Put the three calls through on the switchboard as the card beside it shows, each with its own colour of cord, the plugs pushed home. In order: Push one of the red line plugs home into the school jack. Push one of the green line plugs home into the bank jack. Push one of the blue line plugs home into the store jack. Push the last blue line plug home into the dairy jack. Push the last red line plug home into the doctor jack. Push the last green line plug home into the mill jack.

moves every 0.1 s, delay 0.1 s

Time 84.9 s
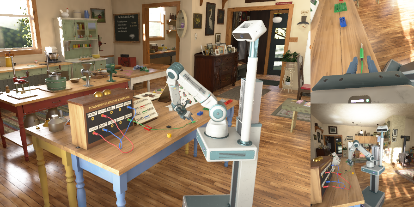C515 R575671749554567551568500427029e536558672

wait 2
R503502503500501500500
R506503507500503501500
R510505511500503501500
R512506512500503500500
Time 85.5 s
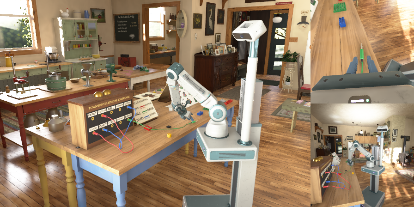C515 R576672751555567550566501425029e536559675

R511509511
R509511510500501500500
R507511506
R505510503
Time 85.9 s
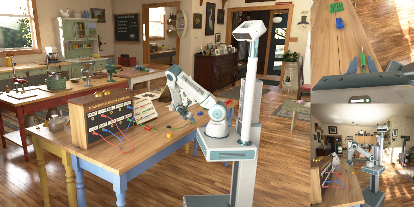C515 R580675755556567548565500424029e535563679

R502507501
R500504500
R500502500
hold
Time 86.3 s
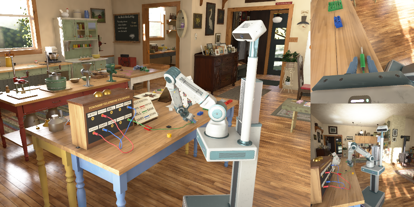C515 R581678756557567548565500424029e532567681

R500503500499500500472
hold
hold
hold
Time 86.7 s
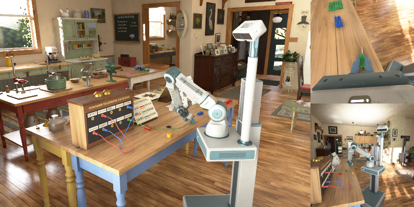C515 R581678757557567548565500424012e533567681

hold
hold
R501497499
R500490498
R498478497
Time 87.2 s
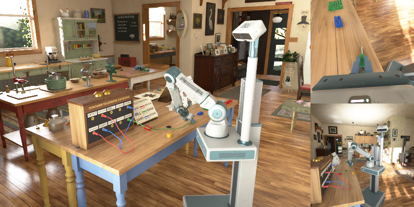C515 R581677756557567548565500424012e533566681

R494467494500498501500
R486459490500494501500
R480455485499490501500
R473456479498486501500
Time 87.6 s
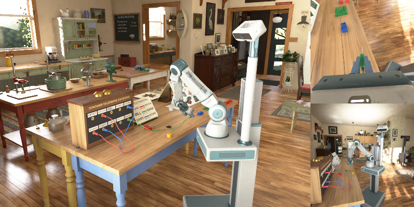C515 R577663753553568551569500428012e543553675

R469459476498483501500
R465464474498483501500
R462468472498483501500
R460472470498482501500
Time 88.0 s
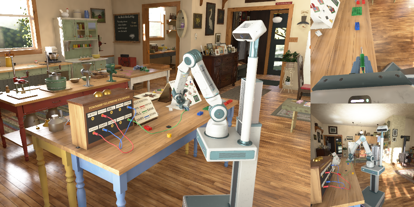C515 R563646743538571560584500446012e562536661

R458475468498482501500
R457478467498483501500
R456481466498483501500
R455484466498482501500
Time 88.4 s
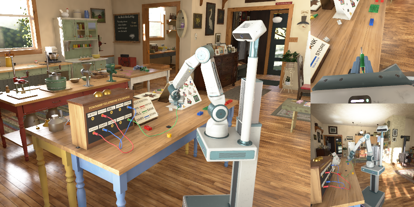C515 R544635727519573566596500472012e583528654

R455485465498482500500
R454487465499482500500
R454489465499482500500
R453491465500483500500
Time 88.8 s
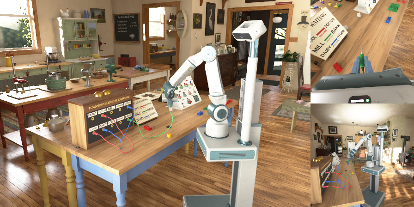C515 R527629713503574567600500495012e587527652

R452493465500483500500
R452494464500482501500
R452495465500482501500
R452496465501482501500
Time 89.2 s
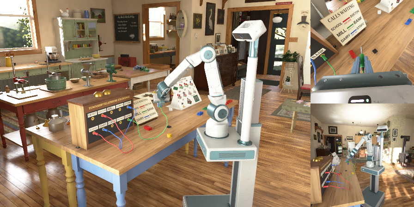C515 R505626696484574566597500524012e582528648

R450498466502482501500
R450498466502482501500
R450499467502482501500
R449501467502482501500
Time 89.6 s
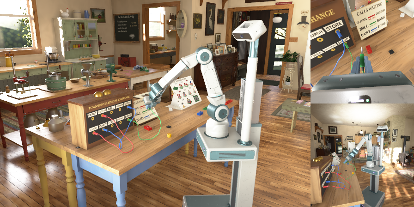C515 R484625681467572561588500548012e574531643

R448502468502482502500
R448503470502482502500
R447504473502482502500
R445505477501484502500
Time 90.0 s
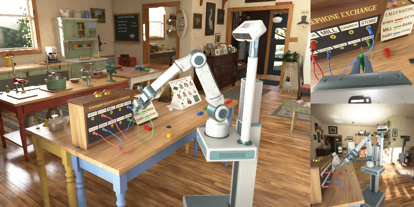C515 R465626669452569554575499567012e566534639

R446506482501485502500
R452506491501490502500
R460505500501494502500
R472503505
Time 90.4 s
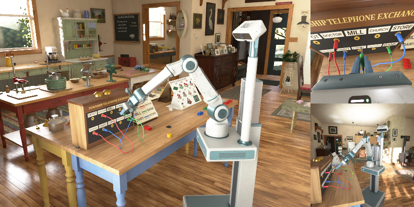C515 R443629663442567546562500579012e554542637

R484501507
R494499505
hold
hold
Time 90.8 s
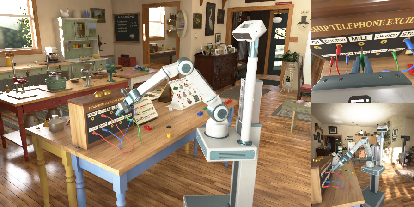C515 R437629665441567545560500580012e548545639

hold
hold
hold
R500499501
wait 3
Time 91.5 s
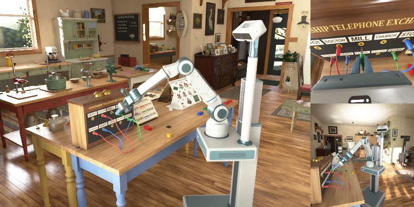C515 R437629665441567545561500580012e548545639

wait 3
R498501501
R496501503
R494501505
R493500507
R491500507
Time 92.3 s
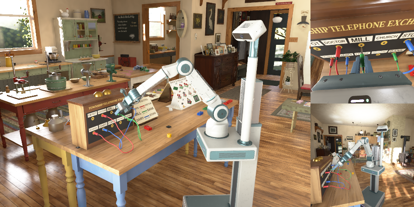C515 R436629666441567545561500580012e547546639

R490501507
R490500509
R491500509
R491500510
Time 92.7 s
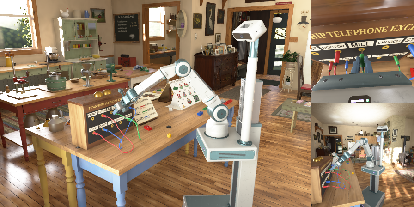C515 R431630669441567545560500580012e543549642

R491500511
R491500511e494505502
R491500511e494505501
R493500510e495504502
